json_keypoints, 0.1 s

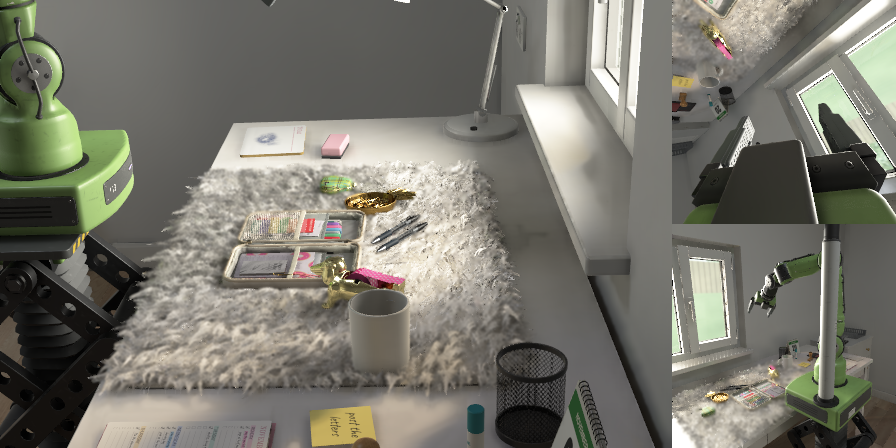R 428 42 459, 72 -15 -68, 43 86 26, 94. Camera 601 -1466 697, -7 92 -39, 100 6 -5
{"arm": {"points": [341.8, 60.3, 540.8, 403.8, -6.9, 444.3, 452.5, 91.7, 474.4]}}

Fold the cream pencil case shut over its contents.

{"arm": {"points": [344.1, 67.2, 536.6, 403.9, 0.8, 438.3, 455.3, 97.3, 470.5]}}
